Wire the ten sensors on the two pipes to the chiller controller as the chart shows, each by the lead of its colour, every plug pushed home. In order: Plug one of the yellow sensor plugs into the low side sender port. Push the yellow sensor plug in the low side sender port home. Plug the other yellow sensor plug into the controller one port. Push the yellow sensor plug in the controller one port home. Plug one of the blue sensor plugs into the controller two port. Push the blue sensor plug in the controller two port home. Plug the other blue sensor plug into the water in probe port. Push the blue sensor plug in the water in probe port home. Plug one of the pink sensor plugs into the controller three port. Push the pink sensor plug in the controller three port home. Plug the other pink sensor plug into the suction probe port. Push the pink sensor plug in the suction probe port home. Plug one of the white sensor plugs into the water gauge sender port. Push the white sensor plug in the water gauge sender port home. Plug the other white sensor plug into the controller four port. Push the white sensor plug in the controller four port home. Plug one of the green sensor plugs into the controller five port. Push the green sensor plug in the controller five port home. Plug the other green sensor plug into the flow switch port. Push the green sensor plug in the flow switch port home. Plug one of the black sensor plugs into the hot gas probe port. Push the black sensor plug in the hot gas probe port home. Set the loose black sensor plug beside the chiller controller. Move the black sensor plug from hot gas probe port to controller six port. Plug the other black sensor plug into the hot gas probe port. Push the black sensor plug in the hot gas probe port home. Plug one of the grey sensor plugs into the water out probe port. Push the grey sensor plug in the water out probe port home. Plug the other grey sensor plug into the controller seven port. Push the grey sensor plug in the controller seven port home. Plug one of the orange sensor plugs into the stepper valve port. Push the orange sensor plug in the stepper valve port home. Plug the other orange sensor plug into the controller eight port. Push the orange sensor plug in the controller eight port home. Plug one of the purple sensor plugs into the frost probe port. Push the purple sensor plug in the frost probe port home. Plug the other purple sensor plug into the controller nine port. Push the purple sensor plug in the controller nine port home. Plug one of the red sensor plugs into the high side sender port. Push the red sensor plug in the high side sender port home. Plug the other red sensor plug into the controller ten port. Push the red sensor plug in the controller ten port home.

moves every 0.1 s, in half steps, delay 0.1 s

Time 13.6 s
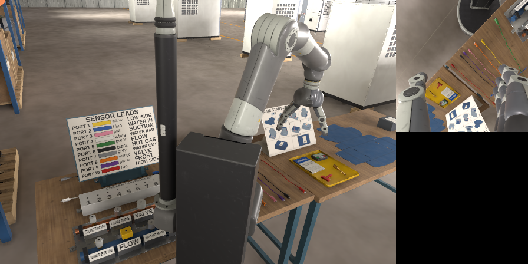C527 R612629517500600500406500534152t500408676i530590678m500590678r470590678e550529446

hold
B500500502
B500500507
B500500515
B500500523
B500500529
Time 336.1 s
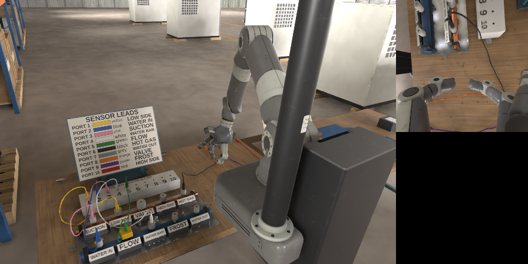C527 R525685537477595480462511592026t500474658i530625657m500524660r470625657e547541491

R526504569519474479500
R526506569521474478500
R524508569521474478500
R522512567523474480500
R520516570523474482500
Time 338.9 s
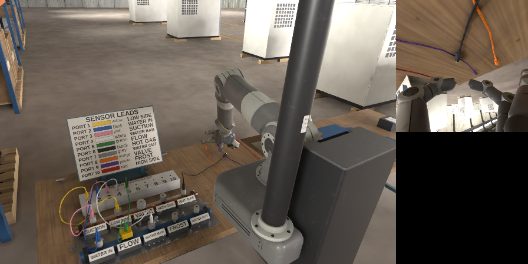C527 R544706611511579561407487534026t500474658i530625657m500524660r470625657e530581500

R505514505500516500500
R505520507502522500500
R506526509502530498500
R506528511500534498500
R504530513500534498500
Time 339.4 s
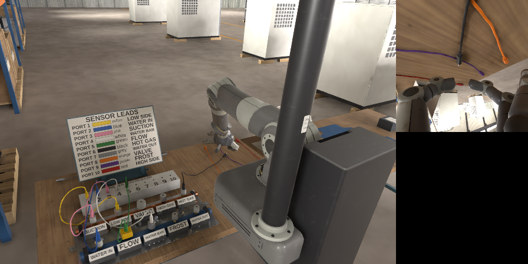C527 R546711613522578558415487550026t500474658i530625657m500523660r470625657e523592498

R506530511502532498500
R503534508502526500500
R501536506502518500500
R500534500502510498500
R499528496
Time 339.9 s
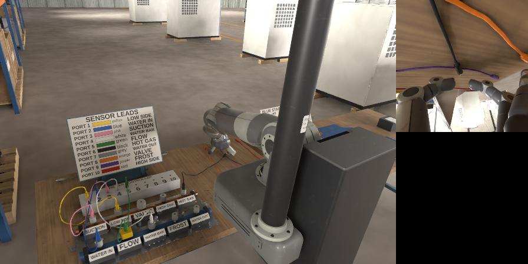C527 R547720615537578550431487572026t500474658i530625657m500524660r470625657e526615496

R494518491500500500500
R492512487
R490506488
R491506485
R494506489
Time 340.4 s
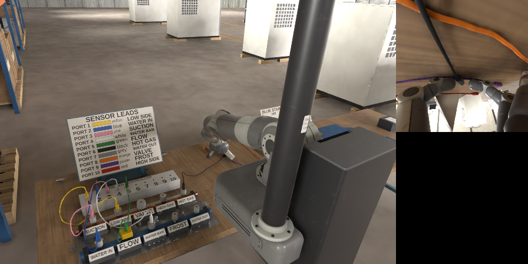C527 R546724613538578549432487573025t500475657i530625657m500524660r470625657e526619494

R497506492t500499501
hold
hold
R500506498
hold
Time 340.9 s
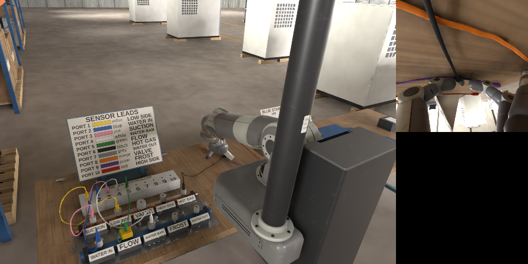C527 R545725611538578549432488572025t500475657i530625657m500524660r470625657e524618494

Rt500498501
hold
hold
Rt500504501m500495500
hold
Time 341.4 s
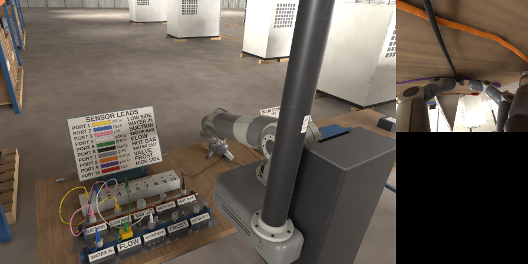C527 R545725611538578549432488572024t500475657i530625657m500523660r470625657e524618494

hold
Rt500503500m500495500
Rt500498500m500495500
Rt500498500
Rm500495500
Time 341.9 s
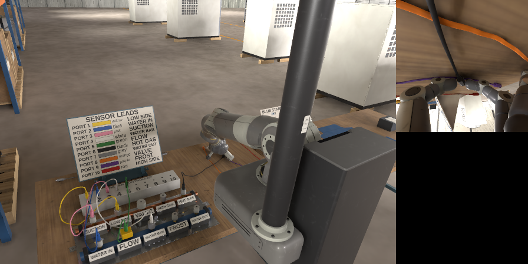C527 R545725611539578549432488573015t500478658i530625657m500516660r470625657e524618494

Rm500495500
Rm500495500
Rm500495500
Rt500505499i500499501m500495497r500499501
Rt500512496i500494505m500486491r500495504
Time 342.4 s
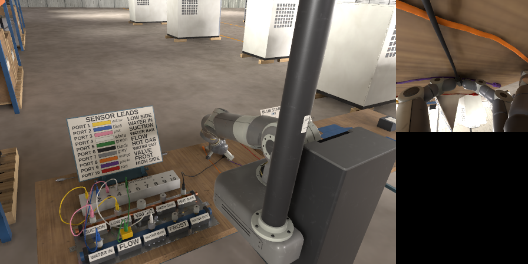C527 R545725611538578549432488572011t500476657i530625657m500510660r470625657e524618494

Rt500518492i500493506m500477484r500493506
Rt500518491i500493506m500476483r500493506
Ri500492506r500492506
Rt500518491i500492506m500475483r500492506
R500504500i500492506r500492506
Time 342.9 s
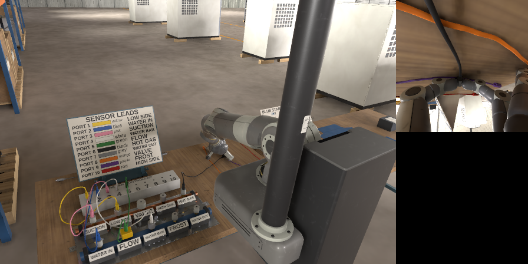C527 R545725611538578549432487572007t500480657i530618663m500510660r470615665e524618494

R502502500i500492506m500474482r500492505
R502498500t500518490r500492505
R502494498i500492505m500473481
R502486498i500492505r500493504
R502480500i500492505
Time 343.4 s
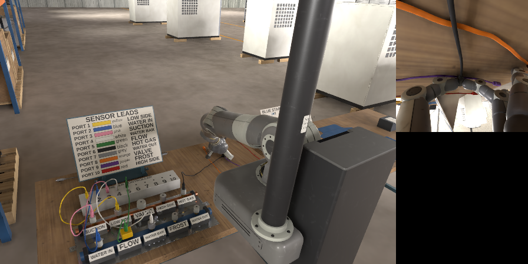C527 R545723611538578550433487573006t500481658i530609669m500510661r470604672e522615494

R500474500i500492505
R500468500
R500470500i500495502r500498501
R500480500
R500490500500502500500i500498501
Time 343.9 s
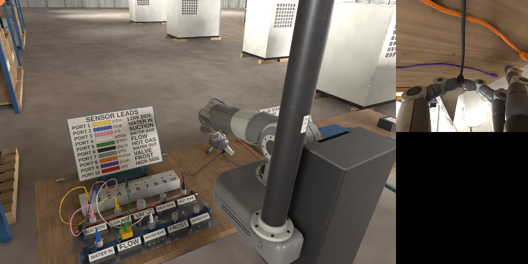C527 R545716611538578549432487573006t500481658i530600674m500510661r470599675e519609494

Ri500496502r500498500
hold
Rr500498501
Ri500498501r500498501
hold
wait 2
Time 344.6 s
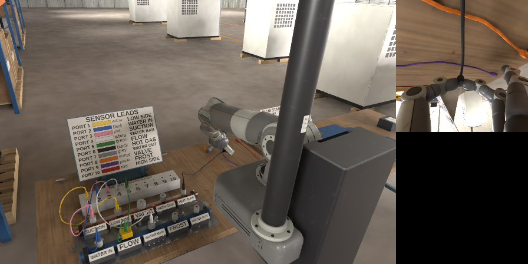C527 R545715611539578549433487573006t500481658i530595677m500510661r470595676e518608494

hold
R497490492
R493478485498500502500
R487458474495500505500e468438491
R483442460491502508500e465412488
R477426451490504510500e476388490
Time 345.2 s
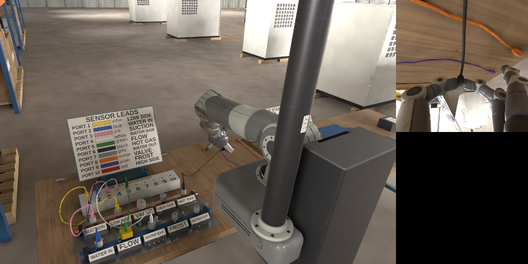C527 R543709607536580548433487573006t500481658i530595677m500510661r470595676e514600493

R474418444486504513500e490376490
R473414440482504515500
R474412442482506515500
R472414442482506515500
R470416442481506517500
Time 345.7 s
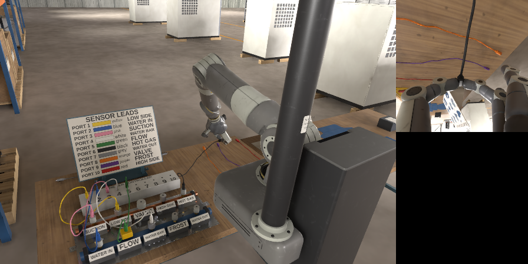C527 R535686590527589536437488577006t500481658i530595677m500510661r470595676e511566489

R470416442483506517500
R470416440482504515500
R465420439482504515500
R459422440483506517500
R453428441483506517500
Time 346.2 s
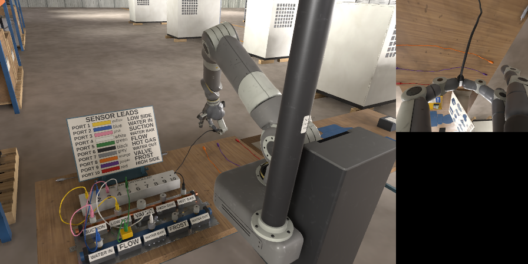C527 R526664573513597522442490581006t500481658i530595677m500510661r470595676e517540480

R448432442483506517500
R440440443483506519500
R429448443485506519500e507464470
R424458444485504517500e499472472
R420464445485504517500e502478477
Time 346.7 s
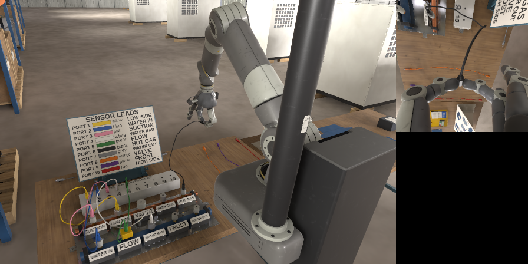C527 R508647557497600509448491585006t500481658i530595677m500510661r470595676e522525470

R416470447485506519500e503484481
R414472450485506521500e501488484
R412476448485506521500e500490488
R408478449487504518500
R408482451487504518500
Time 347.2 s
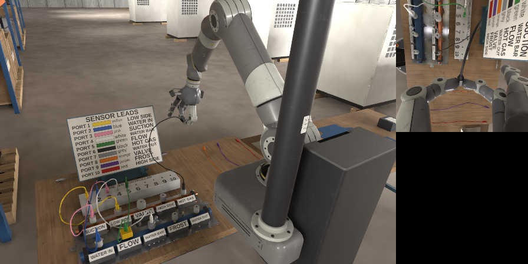C527 R484639542480598496453494588006t500481658i530595677m500510661r470595676e522520464

R409482453487506520500
R411484452487506520500
R411486452489506520500
R409490453489506520500
R408494451489504520500
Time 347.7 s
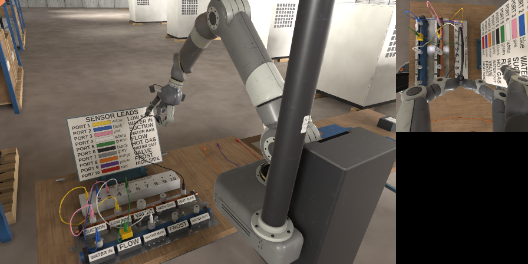C527 R455635526461591487459496591006t500481658i530595677m500510661r470595676e520519461

R411504452490506522500
R418518457490506522500
R434542469490506522500e484528523
R452564482490506522500
R473586495492506522500
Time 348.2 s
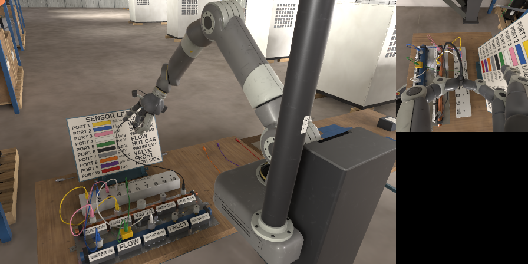C527 R434643516443580480464498593006t500481658i530595677m500510661r470595676e516525465

R493600507492508522500
R506608511492508522500
R509610515492508522500
R506612513492508522500
R502610512494508521500
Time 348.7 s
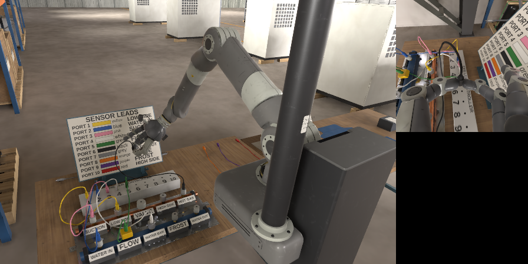C527 R433671518428565478470500596006t500481658i530595677m500510661r470595676e520548486

R502606510493506519500
R499598508494506515500e514606544
R499582506498506511500e509586529
R501564504499504508500e505568517
R503542504e501542508
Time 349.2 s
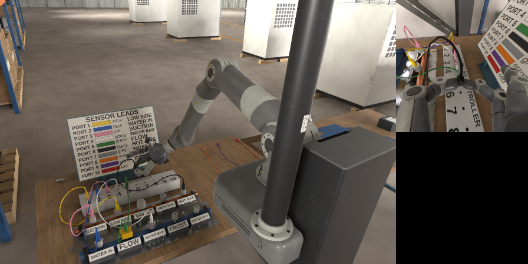C527 R431695520419554478474501597006t500481658i530595677m500510661r470595676e523573496

R503522504e501520504
R500508502e502506502
hold
hold
hold
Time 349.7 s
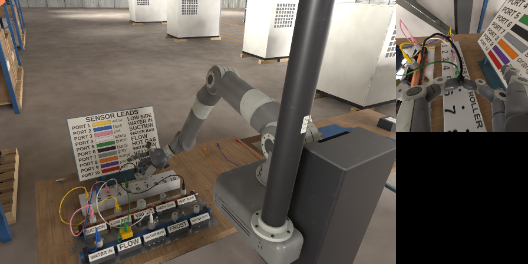C527 R432698520419554479475500597006t500481658i530595677m500510661r470595676e523576497

hold
R500506500
R502514500500500502500
R502524498501500504500
R502532498501500506500
R500532500
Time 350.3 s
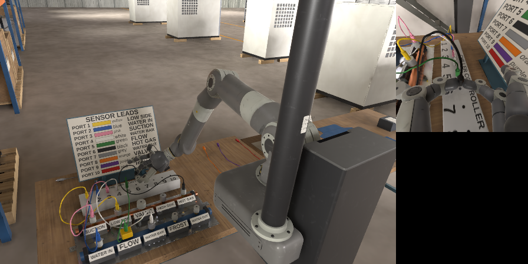C527 R432702520418553479475499597006t500481658i530595677m500510661r470595676e524580498

R500528500502500502500
R500522500
R502518500
R502514500500502500500
R502510502
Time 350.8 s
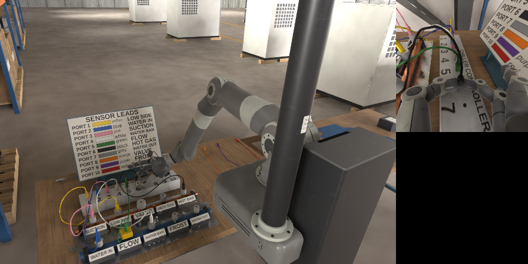C527 R432709520417552479475498597006t500481658i530595677m500510661r470595676e524587498

R502508500
R502508500
hold
R502508500
hold
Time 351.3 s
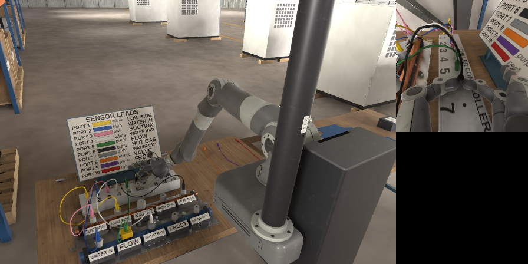C527 R432710520417551480475498597006t500481658i530595677m500510661r470595676e524589499

hold
Rt500513493m500478486
Rt500505498m500492496
Rt500499500m500501500
Rt500498500m500502500
Rt500496500m500504500
Rt500494500i500508496m500509500r500508496
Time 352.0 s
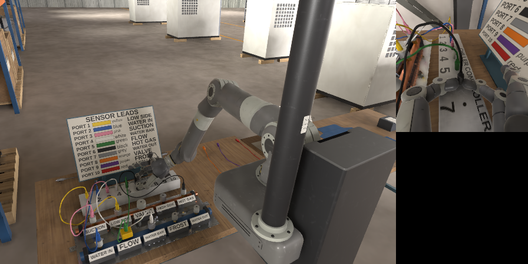C527 R432710520417552480475498597007t500481658i530595677m500511661r470595676e524589499

Rt500498500i500517491r500517491
Ri500521487m500505499r500517490
Rt500502500i500519486r500516489
Ri500514489r500514489
Rr500512491
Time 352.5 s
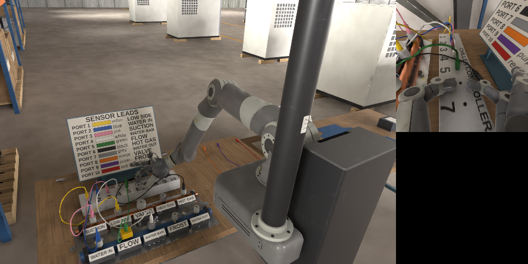C527 R432710520417552480475498597018t500478658i530617663m500519660r470614665e524589499

R498498498i500505496
R495496497i500502498
R493492497
R493490495
R493492495
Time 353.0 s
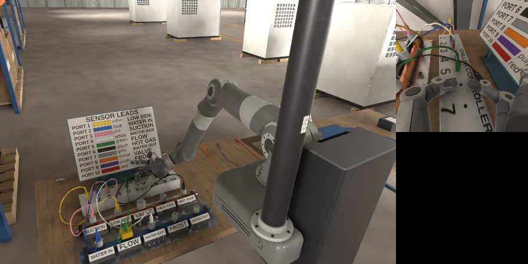C527 R431709520417552480475498597017t500478658i530624657m500519660r470624657e524588498

R495494497
R498496498
Rr500500499
hold
Rr500501499
